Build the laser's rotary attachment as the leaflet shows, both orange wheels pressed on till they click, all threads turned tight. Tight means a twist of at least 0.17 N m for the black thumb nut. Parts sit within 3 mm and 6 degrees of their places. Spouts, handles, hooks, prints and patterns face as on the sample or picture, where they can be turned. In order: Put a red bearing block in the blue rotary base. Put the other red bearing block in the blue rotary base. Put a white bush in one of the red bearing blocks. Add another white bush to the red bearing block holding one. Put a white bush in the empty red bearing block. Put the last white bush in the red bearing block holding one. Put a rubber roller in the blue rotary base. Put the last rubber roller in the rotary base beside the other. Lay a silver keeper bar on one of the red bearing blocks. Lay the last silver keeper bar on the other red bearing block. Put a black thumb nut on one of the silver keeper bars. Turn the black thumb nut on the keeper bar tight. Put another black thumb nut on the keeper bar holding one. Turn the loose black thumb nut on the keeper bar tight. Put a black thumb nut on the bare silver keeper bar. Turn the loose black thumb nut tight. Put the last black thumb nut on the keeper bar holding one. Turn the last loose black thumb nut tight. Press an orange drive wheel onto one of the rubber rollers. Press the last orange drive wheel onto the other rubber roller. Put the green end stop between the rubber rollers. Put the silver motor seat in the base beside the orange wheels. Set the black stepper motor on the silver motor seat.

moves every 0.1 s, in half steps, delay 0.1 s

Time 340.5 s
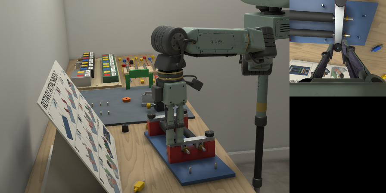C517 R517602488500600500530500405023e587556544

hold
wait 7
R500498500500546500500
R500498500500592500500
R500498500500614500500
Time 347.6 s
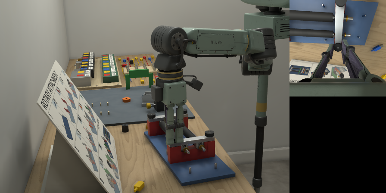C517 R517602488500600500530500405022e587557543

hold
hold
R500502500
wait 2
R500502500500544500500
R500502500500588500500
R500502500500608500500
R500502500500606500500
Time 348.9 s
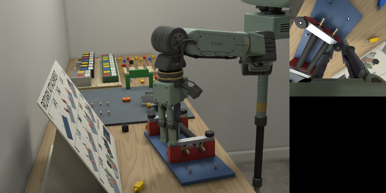C517 R517602488500600500423500436022e587559543

R498502499500608500500
R498502499500606500500
R498502499500608500500
R498502499500608500500
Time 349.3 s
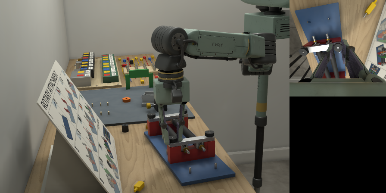C517 R517602488500600500400500508022e587560542

R497502501500610500500
R497502501500610500500
R497502501500610500500
R497502501500610500500
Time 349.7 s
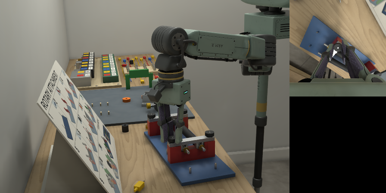C517 R517602488500600500435500576022e587561542

R497502501500608500500
R497502501500608500500
R497500501500610500500
R498500504500608500500
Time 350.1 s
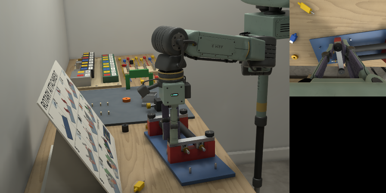C517 R517602488500600500506500600022e587562542

R498500504500610500500
R498500504500608500500
R499500502500610500500
R499500502500606500500
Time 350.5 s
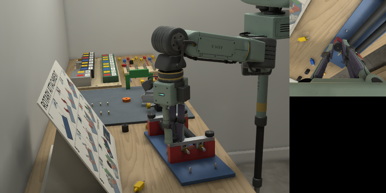C517 R517602488500600500574500567022e587563541

R501500503500590500500
R500500500500568500500
R500500500501538498500
hold
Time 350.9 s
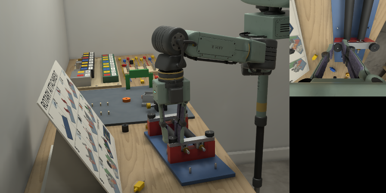C517 R517602488500600500599500516023e587563541

R500500500500504500500
hold
hold
R500500500500502500512
hold
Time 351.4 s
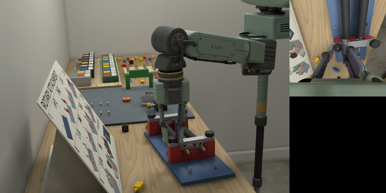C517 R517602488500600500599500514022e587563541

hold
hold
R500496500
R499478506
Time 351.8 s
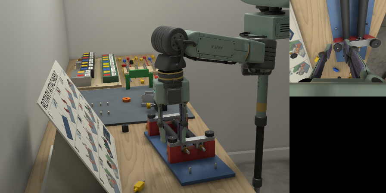C517 R517602488500600500599500513035e587563541

R500458520
R503456554
R506466587500502500500
R506480607
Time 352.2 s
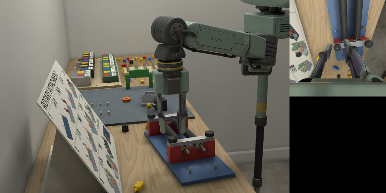C517 R517595495500600500599500513035e593559541

R505488613
R504494615
R506496616
R507498614503502499500
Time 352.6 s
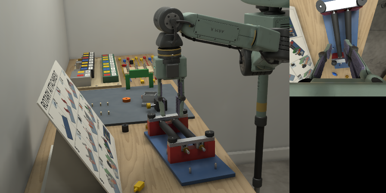C517 R518592519500600499599501512035e604556541

R505498613
R504498615
R506498618
R505498613503502499500
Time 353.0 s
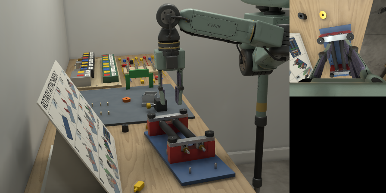C517 R520592543500600499599500511035e607554542

R505498613
R505498613
R504496615
R505496613502502501500
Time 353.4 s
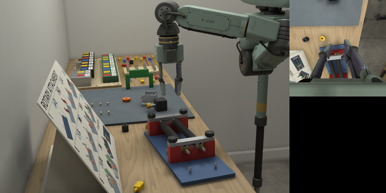C517 R521592566500600499599500510035e605550543

R504498615
R504498611
R505498609e449500506
R505498589503502499500e451508503
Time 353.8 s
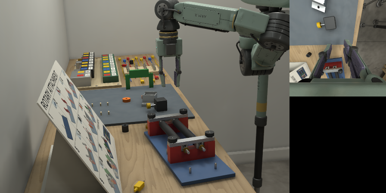C517 R522591589500600499600500510035e597547546

R502498562
R501498533
hold
hold
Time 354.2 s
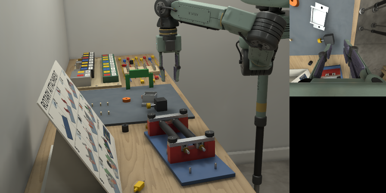C517 R523591601500600499600500509035e592547546

hold
B502502503
B508507512
B516515524
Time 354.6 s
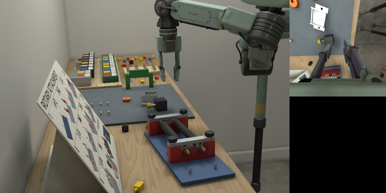C517 R523590600500600500600500509035e593547544

B525524537
B531532548
B537538557
B540541562
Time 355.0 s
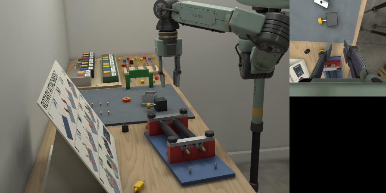C517 R521591570500600500598500521035e599547521

B541541563
B540541562
B537539559
B533535553
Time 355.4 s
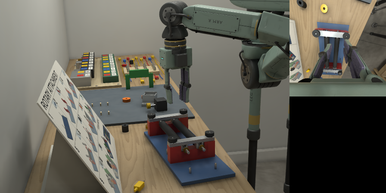C517 R526591524500600500592500538035e611547489

B527528543
B520520531
B512511518
hold
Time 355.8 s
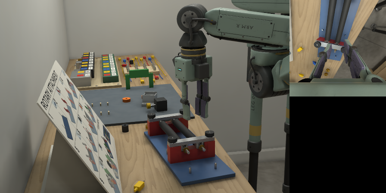C517 R534591495500600501587500548035e620547474

hold
hold
hold
hold
